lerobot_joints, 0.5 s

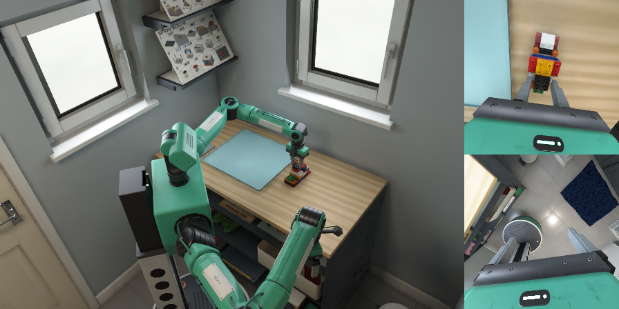R joints 132 71 -114 120 -71 98 -132, 448 -366 270, 0 0 -100, 0 -100 0, 110. L joints 102 47 -111 88 99 -79 74, 651 314 108, 0 1 -100, 56 -83 -1, 40. Torso joints 612. Base. Camera 123 -1094 1374, 11 78 -62, 98 -20 -8
{"right_j1.pos": 132.4, "right_j2.pos": 71.3, "right_j3.pos": -114.1, "right_j4.pos": 120.2, "right_j5.pos": -70.6, "right_j6.pos": 97.7, "right_j7.pos": -132.5, "right_grip.pos": 100, "left_j1.pos": 102.3, "left_j2.pos": 46.6, "left_j3.pos": -110.6, "left_j4.pos": 88.2, "left_j5.pos": 98.8, "left_j6.pos": -79.1, "left_j7.pos": 73.6, "left_grip.pos": 37, "t1.pos": 611.8, "forward.pos": 0.0, "left.pos": 0.0, "turn_left.pos": 0.0}

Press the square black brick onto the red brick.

{"right_j1.pos": 132.5, "right_j2.pos": 71.5, "right_j3.pos": -114.1, "right_j4.pos": 120.5, "right_j5.pos": -70.6, "right_j6.pos": 97.7, "right_j7.pos": -132.4, "right_grip.pos": 100, "left_j1.pos": 103.9, "left_j2.pos": 46.9, "left_j3.pos": -109.9, "left_j4.pos": 88.7, "left_j5.pos": 99.7, "left_j6.pos": -80.9, "left_j7.pos": 73.6, "left_grip.pos": 37, "t1.pos": 612.9, "forward.pos": 0.1, "left.pos": 0.0, "turn_left.pos": 0.0}
